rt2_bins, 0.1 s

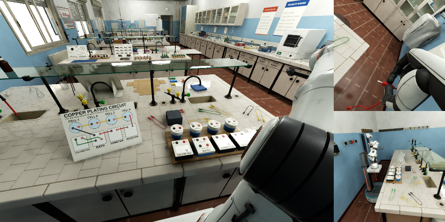R 267 -515 1265, -15 -1 -99, -3 -100 2, 0, tips 25 53 155, 26 78 157, 9 64 90, -14 61 80, -31 59 73. Base. Camera 25 141 1599, 80 -15 -58, -18 -98 0

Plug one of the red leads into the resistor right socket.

0 128 128 128 128 128 128 255 128 128 128 128 128 128 128 128 128 128 128 128 128 128 128 126 133 128
